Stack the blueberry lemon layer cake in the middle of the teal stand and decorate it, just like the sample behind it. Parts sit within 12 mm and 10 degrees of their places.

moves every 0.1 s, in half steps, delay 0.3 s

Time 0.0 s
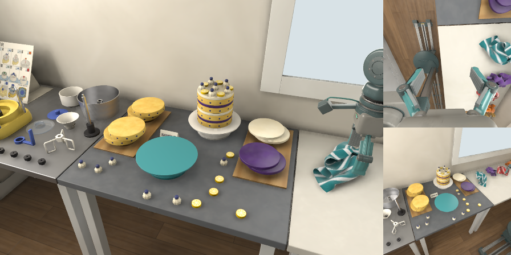C534 R595607382500600500534500594096e605559360

hold
B503500500
B510500500
B521500500
B533500500
B543500500
B551500500
B557500499
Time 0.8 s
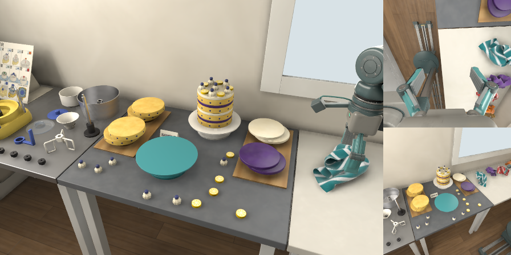C534 R590607383500600500534500594096e601559362

B562500499
B566500500
B569500500
B569500500
B568500500
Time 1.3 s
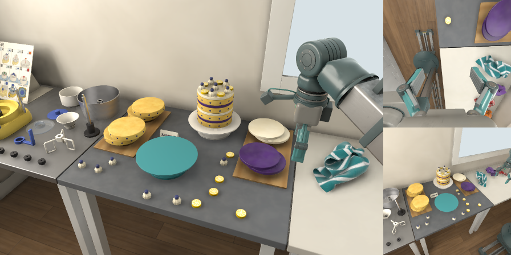C534 R562607393500600500534500594096e576559371

B564500500
B560500499
B553500499
B545500500
B536501500
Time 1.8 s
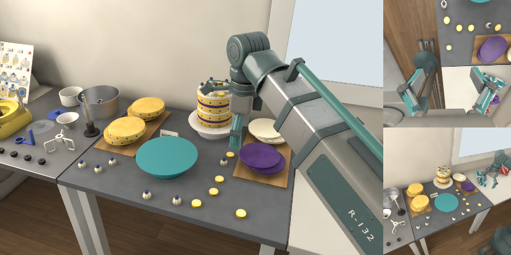C534 R528607406500600500534500594096e542559383

B526501500
B516500500
hold
hold
hold
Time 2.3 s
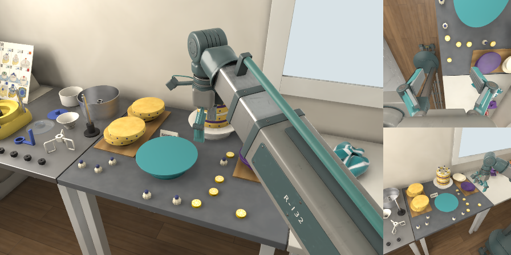C534 R509607412500600500534500594096e521559391

hold
hold
hold
R491508513498506504479
R479520532494512506500
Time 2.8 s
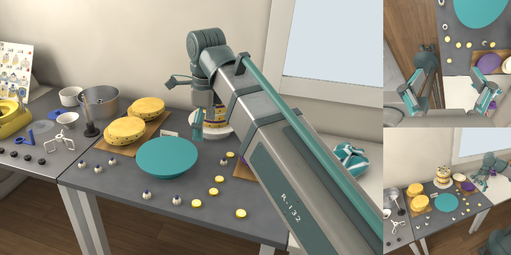C534 R509607412500600500534500594096e519559391

R462536559492520511500
R449546579489528517500
R438554591487532520500
R434558598484536521500
R433560600484536521500
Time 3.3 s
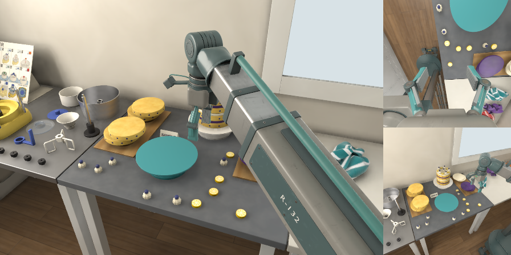C534 R505611418496600497541504591077e518561396

R432560602483538523500
R433560600485538524500
R432560602485538524500
R435560601486538522500
R434560603486538522500
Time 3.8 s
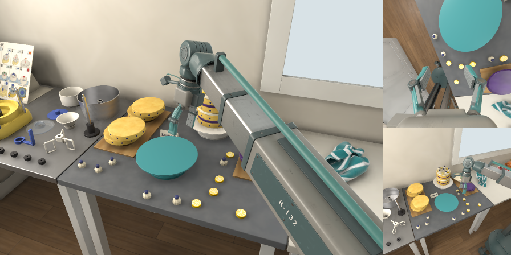C534 R492623439479597489561522577075e513571420

R432560602486538522500
R432560602486538522500
R432560602486538522500
R432558602485538524500
R434560603485536524500
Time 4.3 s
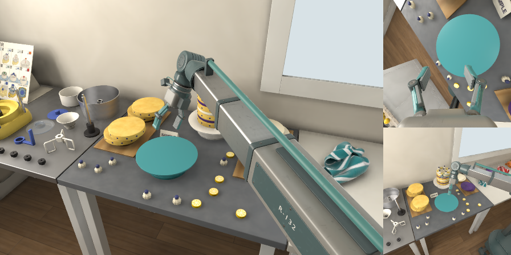C534 R478636460460591487574540555075e509584442

R434560603485536524500
R434560603484538521500
R435560601484538521500
R435556601486536522500
R439554594487534520500
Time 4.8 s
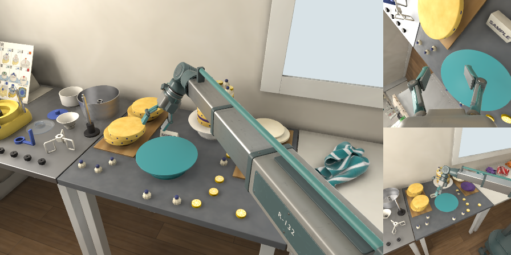C534 R464648482443582490577557529075e505600462

R449544579489528517500
R463534557492522511500
R478520533
hold
hold
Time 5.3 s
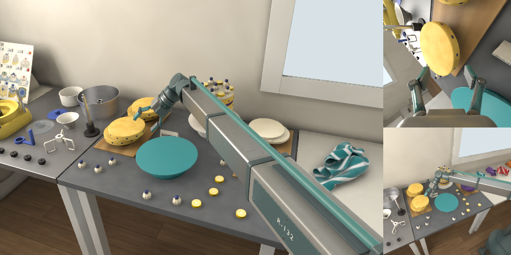C534 R451659501431572497572569504075e499615478

hold
R502500501
hold
hold
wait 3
R491510500499500502500
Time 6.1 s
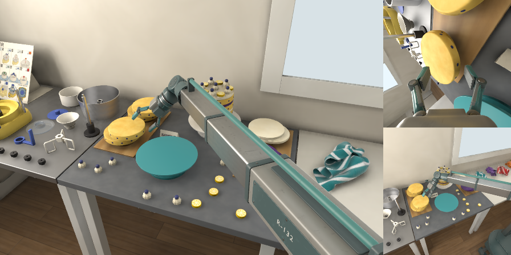C534 R449661504430571499571570501075e498618481

R480520499
R470530497
R465534497
R467528498500502500500
R473522499
R482514500
R489506499
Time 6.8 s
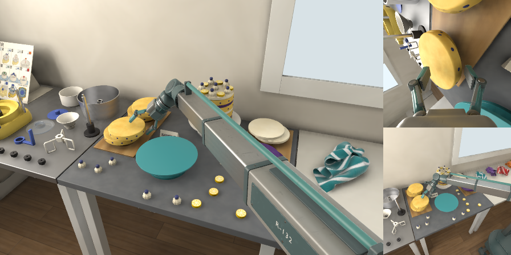C534 R446665504429571499571571500075e495622481

R496488500501500503500
R498470499501500507500
R500460500501500512500
R502460501499500515500
R502466501498500524500
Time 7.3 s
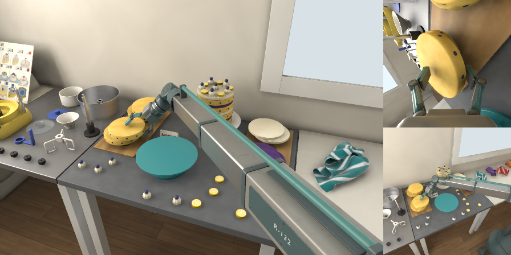C534 R442668504429570500570571500075e491624481

R504472500500500534500
R504478500500500543500
R507480499501500546500
R506482501500500543500
R506484501499500536500
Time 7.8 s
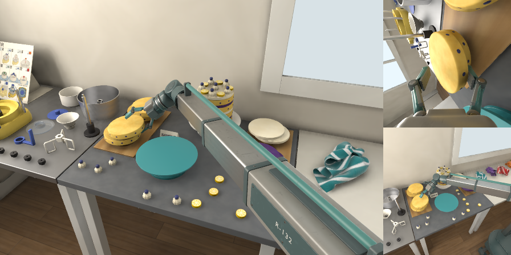C534 R442660504420560500560580500075e496623481

R504488502498500524500
hold
R500498500500500504500
hold
hold
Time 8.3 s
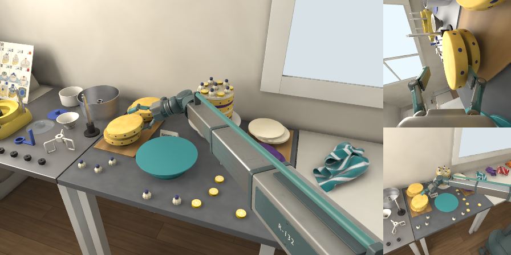C534 R443657504407536500536593500075e504632481

hold
hold
hold
R498500499
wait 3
R500500500500500500460
R500498500500500500460
R500498500500500500460
hold
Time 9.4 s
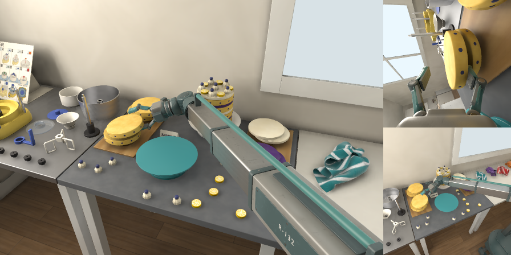C534 R443657504406534500534594500075e504633481

R501500498500500500460
R501500498500500500466
hold
R500500500
hold
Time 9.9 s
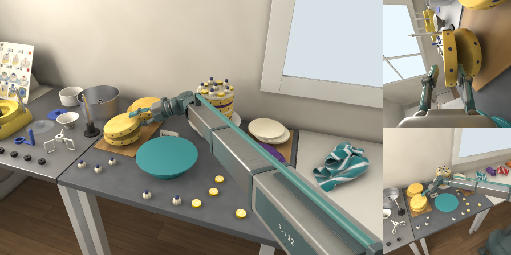C534 R443656504406534500534594500033e504633480

hold
R500492500
R500478500
R503466490
R510460476
R526464451501500503500
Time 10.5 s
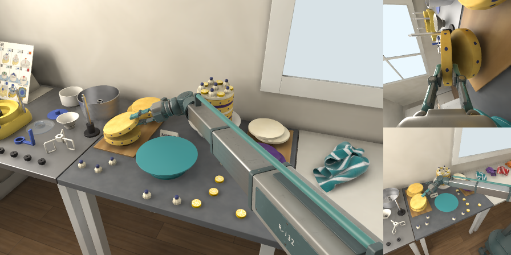C534 R443656504406534500534594500021e504633480

R548470428502500505500
R569476412501500507500
R586482407501500507500
R595490410501498507500
R604496415501498507500
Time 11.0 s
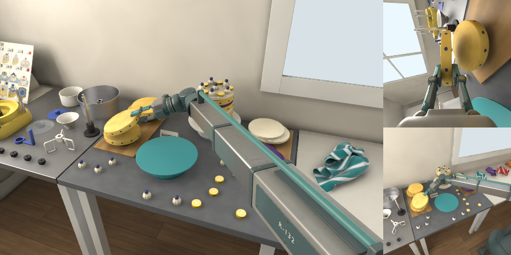C534 R446650497406534500534594500021e508627474

R609502420
R611506423499500506500
R609510427499500506500
R605512431
R589512439500500504500
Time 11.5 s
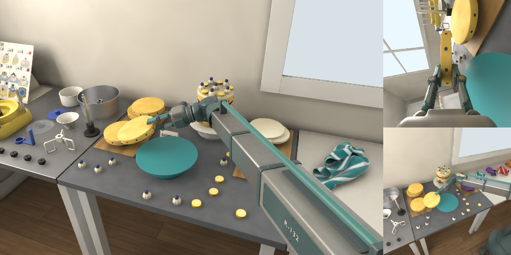C534 R466648479404530500530596501021e526627455

R569512451
R546508468501498503500
hold
hold
hold
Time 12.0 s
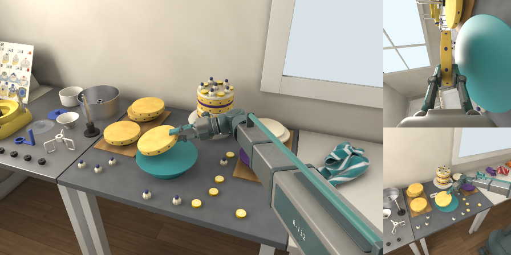C534 R486650465404527500527596500021e545630441

R500500500
hold
R501502498
R505510498499502502500
R510520498
R511524501
R509524500
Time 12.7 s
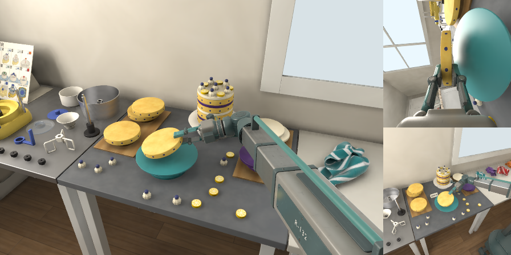C534 R489651463404526499526597501021e547631439

R506520501
R504516500
R503510499
hold
hold
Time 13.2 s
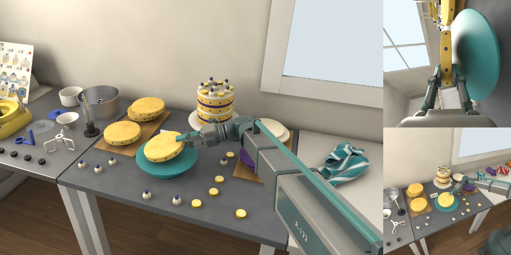C534 R491655463403526500526597500021e549635439

hold
R500502500500500500526
hold
hold
hold
hold
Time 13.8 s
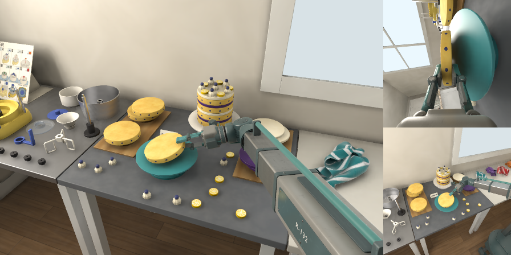C534 R491657463403525500525597500021e549636439

hold
R500500500499500497500
R499500502499500488500
R497504501500500475500
R496506500502500462500
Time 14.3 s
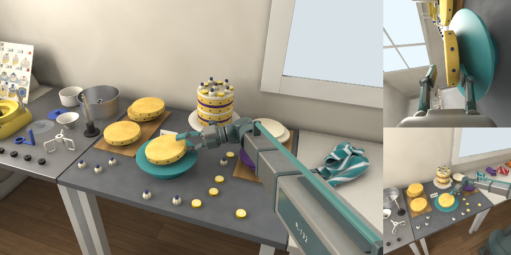C534 R491657463403525500525597500047e549636439

R493508501501500455500
R493508501501500451500
R493506501501500451500
R497506501500500457500
R504506500500500466500
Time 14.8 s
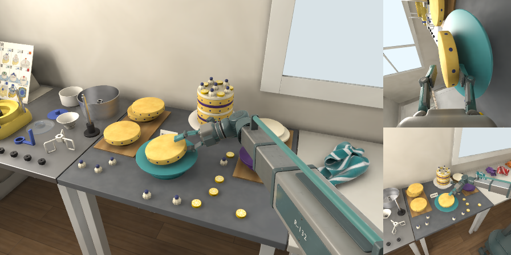C534 R491658463409542500542591500047e546629439

R516504500500500479500
R525502500
R530504500
R530502500
R531494501
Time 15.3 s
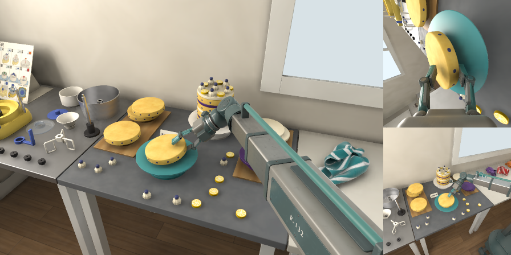C534 R490659463425566500566575500047e538618439

R536482501
R540472501
R538470500
R525478500
R513488500
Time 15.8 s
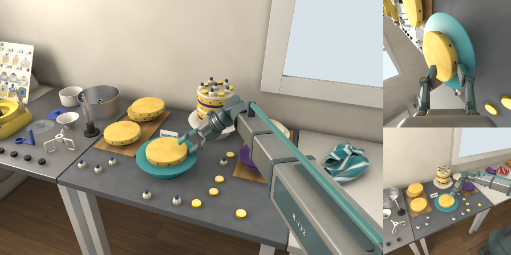C534 R497658463426567500567574500047e543617439

hold
hold
hold
R512504499502498488503
R522508498502498474500
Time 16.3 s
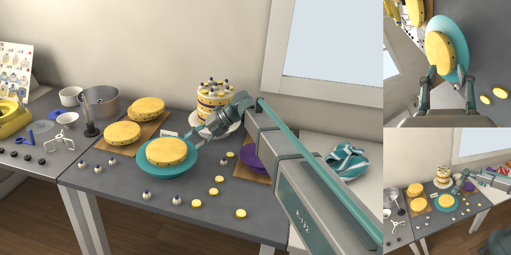C534 R502654463426567500567574500047e548614439

R533510497505498462500
R539512496503498456500
R542512498505496453500
R542514498503496452500
R542514498506496451500
R544512498506496451500
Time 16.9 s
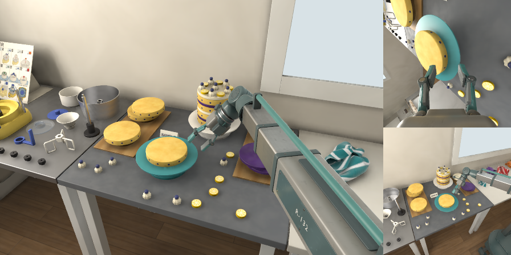C534 R507656463438579500579562502050e545609438

R545512497506496451500
R543512496504496450500
R543512496504496450500
R542512498504496450500
R542510498506496451500
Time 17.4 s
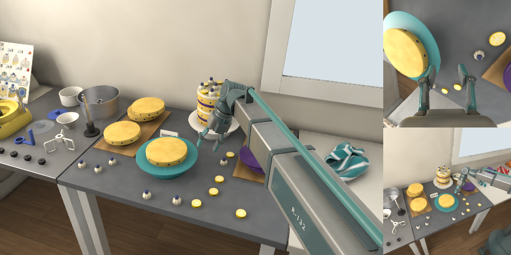C534 R516659462469595502595531507050e538604437

R544510498506496451500
R542510498506496451500
R544510498504496450500
R542510498504496450500
R542510498504496450500
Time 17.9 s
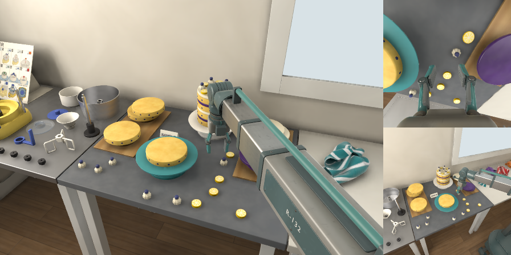C534 R525661461504600504599496510050e529603435

R542510498506496451500
R542510498505496453500
R545508497505496453500
R542508498505496453500
R538506497504496454500
